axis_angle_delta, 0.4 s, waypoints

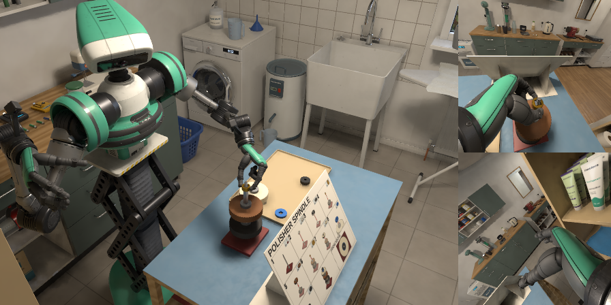R 342 -461 518, 81 49 -32, 51 -86 -3, 96, tips 15 -12 123, 21 106 124, 4 106 125, -13 107 122, -28 104 102. L 521 5 246, 6 -69 -72, -100 -6 -2, 14, tips 16 -25 124, 15 -64 125, 7 -45 64, -10 -43 57, -22 -42 51. Base. Camera 1018 -836 1076, -45 68 -58, 84 55 -2

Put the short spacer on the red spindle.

right position: 0.1 0.1 0.0; rotation: -0.89 -0.34 -0.30 0.1
left position: 0.1 0.1 -4.8; rotation: 0.46 -0.50 0.73 0.7; gripper: 0.0; thumb: 0.0 -0.7 -0.1; index: 0.1 0.6 -0.1; middle: 0.0 0.0 -0.1; ring: 0.0 0.0 0.0; little: 0.1 0.0 0.0
base: 0.0 0.0 0.0
